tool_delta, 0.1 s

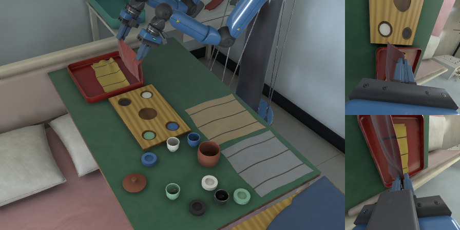R -228 922 1556, -46 84 -28, -72 -54 -43, 11. L -127 921 1386, -47 84 -27, -73 -54 -42, 2. Base. Camera 1097, 1 67 74, 100 -2 0

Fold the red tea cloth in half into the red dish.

R480522513498500500495 L481522514497500500498 B500500500
